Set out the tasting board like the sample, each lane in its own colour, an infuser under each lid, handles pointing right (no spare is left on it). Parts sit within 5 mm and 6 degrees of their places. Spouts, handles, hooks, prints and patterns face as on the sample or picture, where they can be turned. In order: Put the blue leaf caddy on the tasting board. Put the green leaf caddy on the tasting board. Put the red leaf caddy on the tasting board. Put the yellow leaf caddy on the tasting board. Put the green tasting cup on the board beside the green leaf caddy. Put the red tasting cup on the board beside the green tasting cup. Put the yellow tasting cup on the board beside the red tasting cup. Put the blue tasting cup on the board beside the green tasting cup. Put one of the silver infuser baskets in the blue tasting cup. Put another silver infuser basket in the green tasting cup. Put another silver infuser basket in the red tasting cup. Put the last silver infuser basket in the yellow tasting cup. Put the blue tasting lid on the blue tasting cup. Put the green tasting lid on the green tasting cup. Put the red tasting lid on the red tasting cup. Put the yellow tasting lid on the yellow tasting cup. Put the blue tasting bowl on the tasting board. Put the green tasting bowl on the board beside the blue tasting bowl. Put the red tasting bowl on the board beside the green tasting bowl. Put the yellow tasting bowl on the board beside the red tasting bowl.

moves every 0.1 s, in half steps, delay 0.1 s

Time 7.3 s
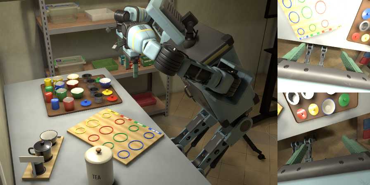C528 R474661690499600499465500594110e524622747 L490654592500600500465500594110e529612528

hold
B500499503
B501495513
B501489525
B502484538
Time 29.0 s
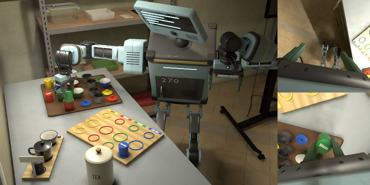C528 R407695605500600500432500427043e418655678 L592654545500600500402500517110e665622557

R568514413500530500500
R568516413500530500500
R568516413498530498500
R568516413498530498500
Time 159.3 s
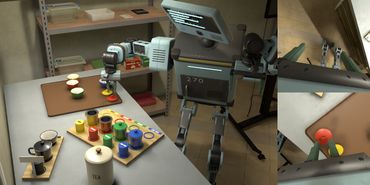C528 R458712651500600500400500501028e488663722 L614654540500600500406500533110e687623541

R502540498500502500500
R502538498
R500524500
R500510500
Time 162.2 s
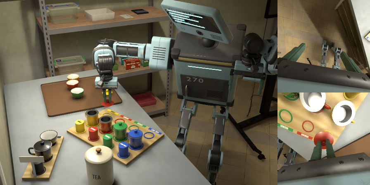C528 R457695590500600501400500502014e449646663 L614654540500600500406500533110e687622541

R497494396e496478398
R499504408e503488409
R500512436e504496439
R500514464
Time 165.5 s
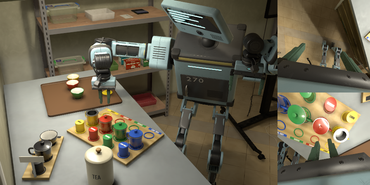C528 R456686580500600500400500501025e449643656 L614654540500600500406500533110e687622541

R491528607
R491530605
R491530605e525542604
R491528605e535536603
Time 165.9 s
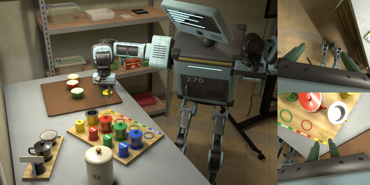C528 R454693606500600499400500501028e453652679 L614654540500600500406500533110e687622541

R491528607
R491528607
R491528605
R491530605
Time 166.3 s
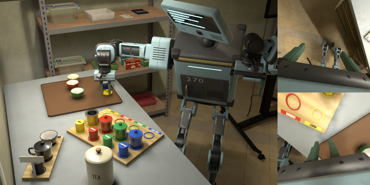C528 R452699626500600499400500501028e465660701 L614654540500600500406500533110e687623541

R491530607
R491528605e582524576
R491528605e585514570
R490528603
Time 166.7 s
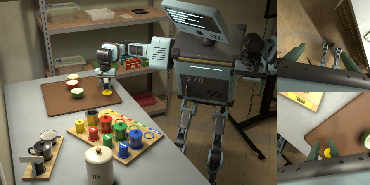C528 R450706649500600499400500501028e483666718 L614654540500600500406500533110e687622541

R492526597
R493522585
R492516563
R496510539
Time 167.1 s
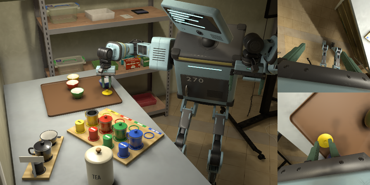C528 R449711668500600499400500501028e498668726 L614654540500600500406500533110e687622541

R498506518
hold
hold
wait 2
R502522498
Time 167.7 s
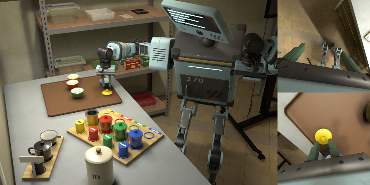C528 R449711670500600500400500501028e500668727 L614654540500600500406500533110e687622541

R502542498
R500540500
R500524500
R500512500
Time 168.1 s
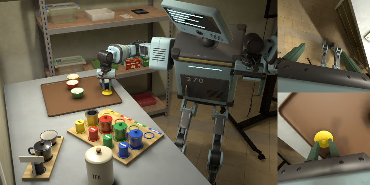C528 R449718670500600500400500501028e501670727 L614654540500600500406500533110e687622541

hold
hold
hold
R500500500500500500482
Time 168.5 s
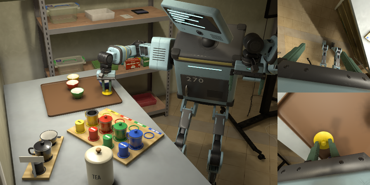C528 R449719670500600500400500501027e501670727 L614654540500600500406500533110e687622541

hold
hold
R500500500500500500494
hold
R500500500500500500494
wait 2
R499482494
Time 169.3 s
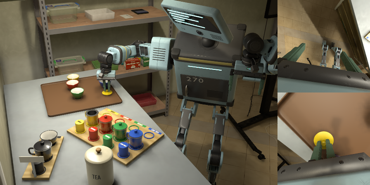C528 R449719670500600500400500501014e501670727 L614654540500600500406500533110e687622541

R498464482
R495454454
R493452426
R489458407
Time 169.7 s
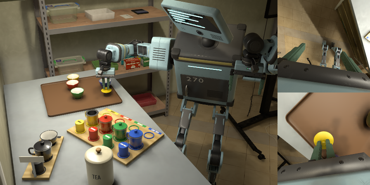C528 R448709658500600500400500501014e492668723 L614654540500600500406500533110e687622541

R488466399
R490472397
R490474399
R488472399
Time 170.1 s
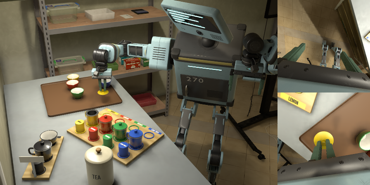C528 R445703638500600500400500501014e472664709 L614654540500600500406500533110e687622541

R488472399
R490472399
R488474399
R488474399
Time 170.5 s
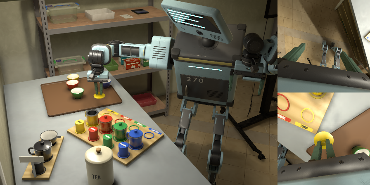C528 R442697616500600500400500502014e458657690 L614654540500600500406500533110e687622541

R488476397
R490482397
R490488399
R490498404
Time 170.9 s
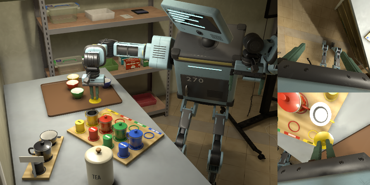C528 R440693594500600500400500502014e450648670 L614654540500600500406500533110e687622541

R490506417
R492512444e495492446 Le500500500
R497512470
R499508488
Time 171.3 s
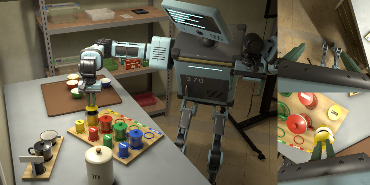C528 R438695581500600500400500502014e449645657 L614654540500600500406500533110e687622541

hold
hold
R500512502
R500522502
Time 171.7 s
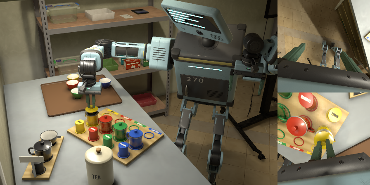C528 R438697581500600500400500502014e449645657 L614654540500600500406500533110e687622541

R500522502
R500518500500500498500
R500512500
R500508500
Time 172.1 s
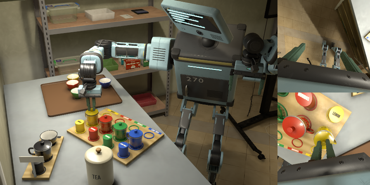C528 R438700581500600500400500502014e449646657 L614654540500600500406500533110e687622541

hold
hold
R500502500500500500511
hold
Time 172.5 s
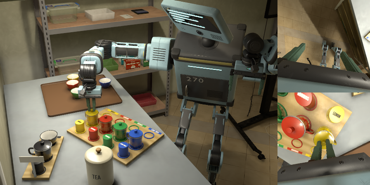C528 R438701581500600500400500502020e449646657 L614654540500600500406500533110e687622541

hold
hold
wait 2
R500480500
R500458500
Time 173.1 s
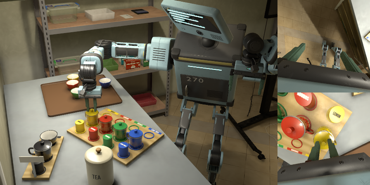C528 R438698581500600500400500502025e449646657 L614654540500600500406500533110e687622541

R500436502
R499428510
R500442536
R503468568
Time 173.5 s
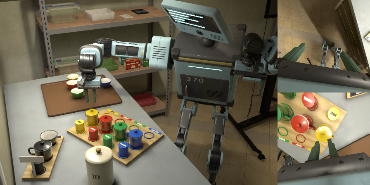C528 R438685586500600500400500502025e449644660 L614654540500600500406500533110e687622541

R503494590
R504512600502500500540
R505522604502500500540
R507522604500500500540e532544595
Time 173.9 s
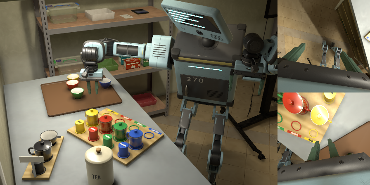C528 R439687605500600500400500501041e453652678 L614654540500600500406500533110e687622541

R505522604500500500540e539538590
R505522604502500500539
R505522604e553530587
R504522602e561512590
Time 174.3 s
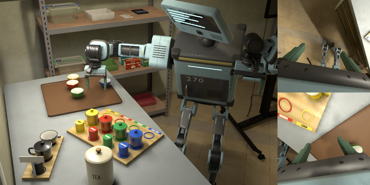C528 R440692627500600500400500501094e463660698 L614654540500600500406500533110e687622541

R505522604e567498588
R505520604e573504581
R507520604e576512571
R504522602e577496565
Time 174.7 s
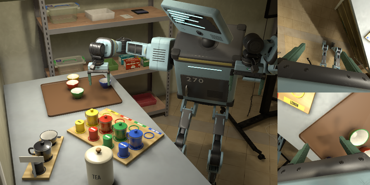C528 R442697650500600500400500501094e479661715 L614654540500600500406500533110e687622541

R504524602e580490560
R505522604e582502552
R505520604e581508544
R504522602
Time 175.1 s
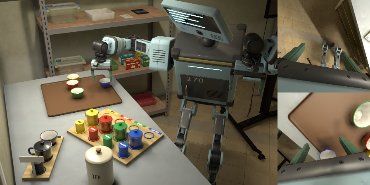C528 R443702673500600499400500501094e496661727 L614654540500600500406500533110e687622541

R504520596502500502500
R502516582
R502512560
R502508536
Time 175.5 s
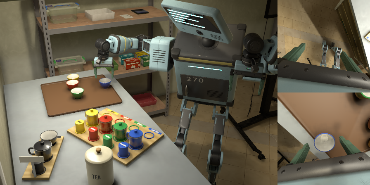C528 R444706690500600500400500501094e508662731 L614654540500600500406500533110e687622541

R500504516
hold
hold
hold
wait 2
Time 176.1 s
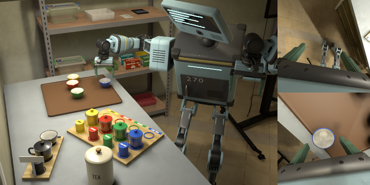C528 R444706692500600500400500501094e510662732 L614654540500600500406500533110e687622541

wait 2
R500512498498500498500
R500526498
R500536500
R500536502
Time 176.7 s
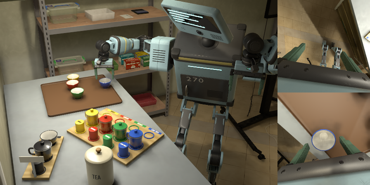C528 R444711692501600499400501501094e510664731 L614654540500600500406500533110e687622541

R500530500
R500520500
hold
hold
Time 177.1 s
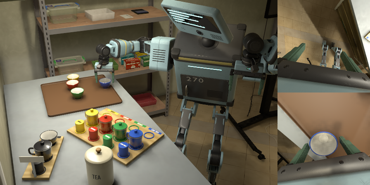C528 R444716692501600499400501501094e510666731 L614654540500600500406500533110e687622541

hold
hold
R500500500500500500479
hold
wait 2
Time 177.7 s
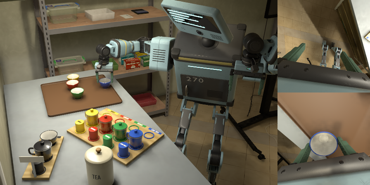C528 R444716692500600499400500501079e510666731 L614654540500600500406500533110e687622541

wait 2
R502480498500500500490
R503462492
R507460469
R510468445
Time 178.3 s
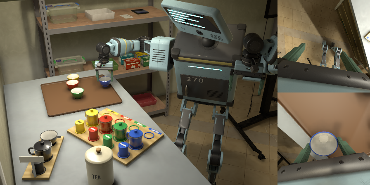C528 R444711691500600499400500501079e509664731 L614654540500600500406500533110e687622541

R518480418
R524492399
R527498391
R529500391
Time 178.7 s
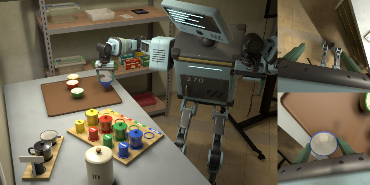C528 R448707672500600500400500501079e498663727 L614654540500600500406500533110e687622541

R533500392
R535500392
R537500394
R539500393
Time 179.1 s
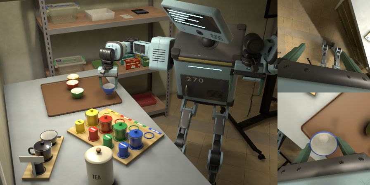C528 R455707648500600500400500501079e482663717 L614654540500600500406500533110e687622541

R542500395
R544500397
R546498399
R548498399
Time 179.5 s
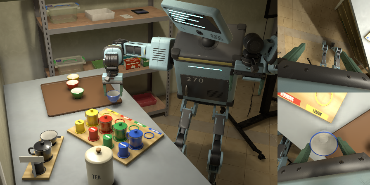C528 R464707625500600500400500501079e464659699 L614654540500600500406500533110e687622541

R548500401
R552500400
R554498402
R557498404
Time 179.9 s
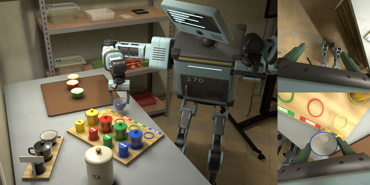C528 R475706604500600500400500501079e451651673 L614654540500600500406500533110e687622541

R557500404e481468373 Le500500500
R559500406e491474372
R563500407e503478371
R565498407e513480374
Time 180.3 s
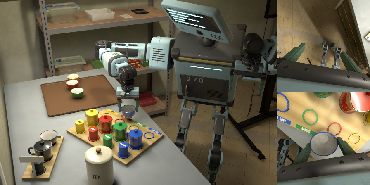C528 R489706580499600500400499501079e449645645 L614654540500600500406500533110e687622541

R567500409
R567500411
R564502419
R559502428e537496412
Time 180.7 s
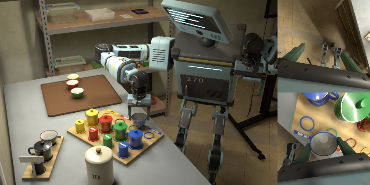C528 R502706563499600500400499501079e456641620 L614654540500600500406500533110e687622541

R543502449500500498500
R525502469
R511502485
hold
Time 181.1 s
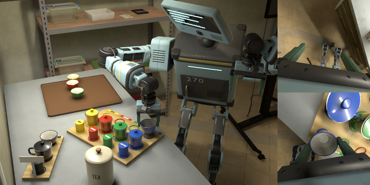C528 R510707553500600500400500501079e460641610 L614654540500600500406500533110e687623541

hold
hold
hold
R500508500
R500516500498500500500
